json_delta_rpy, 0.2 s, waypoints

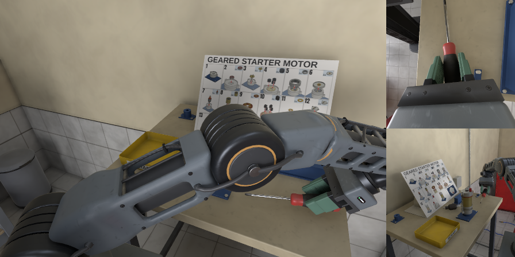R 364 -395 56, -8 70 -71, 99 11 0, 33. Base. Camera -63 -289 471, 80 32 -51, 34 -94 -6

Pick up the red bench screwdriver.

{"arm": {"position": {"x": 0.4, "y": 7.3, "z": 46.2}, "rotation": {"roll": -2.1, "pitch": 0.1, "yaw": 1.0}, "grip": 0.00}}
